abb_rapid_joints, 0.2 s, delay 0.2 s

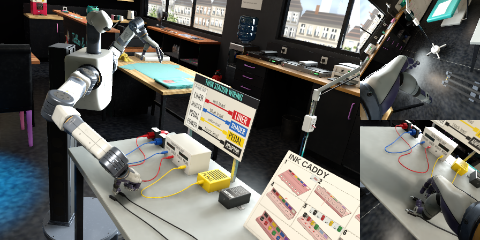R joints 63 91 -84 60 139 -85 -89, 344 -625 17, -20 14 -97, 59 81 -1, 10, tips 17 29 107, 18 65 108, 6 43 74, -10 41 66, -22 39 60. L joints 96 98 -40 135 107 -101 41, 300 360 322, 0 0 -100, -100 0 0, 96, tips 15 12 123, 21 -106 124, 4 -106 125, -13 -107 122, -28 -104 102. Torso joints 682. Base. Camera 536 -1699 726, -1 94 -35, 99 5 11
T_ROB_R: MoveAbsJ [63.1,90.5,-83.9,59.9,138.7,-85.0,-89.0], vmax, fine, tool0;
T_ROB_R: g_MoveTo 9.9;
T_ROB_R: Set_thumb [17.5,29.2,106.8];
T_ROB_R: Set_index [17.8,65.2,108.2];
T_ROB_R: Set_middle [6.2,43.1,73.8];
T_ROB_R: Set_ring [-9.9,40.5,66.4];
T_ROB_R: Set_little [-21.6,39.4,59.7];
T_ROB_L: MoveAbsJ [96.3,97.9,-40.1,135.0,106.9,-100.7,40.5], vmax, fine, tool0;
T_ROB_L: g_MoveTo 96.0;
T_ROB_L: Set_thumb [15.1,12.0,123.1];
T_ROB_L: Set_index [21.1,-105.7,124.2];
T_ROB_L: Set_middle [4.0,-106.2,125.3];
T_ROB_L: Set_ring [-12.5,-106.9,121.5];
T_ROB_L: Set_little [-28.1,-104.4,102.2];
Set_torso [682.2];
Set_base [0.0,0.0,0.0];

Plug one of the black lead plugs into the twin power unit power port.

T_ROB_R: MoveAbsJ [60.6,89.5,-85.9,59.0,141.9,-82.7,-92.2], vmax, fine, tool0;
T_ROB_R: g_MoveTo 3.1;
T_ROB_R: Set_thumb [17.4,34.2,106.8];
T_ROB_R: Set_index [17.8,60.2,108.1];
T_ROB_R: Set_middle [6.2,43.3,73.3];
T_ROB_R: Set_little [-21.1,39.3,58.9];
T_ROB_L: MoveAbsJ [96.3,97.3,-39.8,135.1,106.8,-101.1,41.0], vmax, fine, tool0;
Set_base [0.0,0.1,0.0];
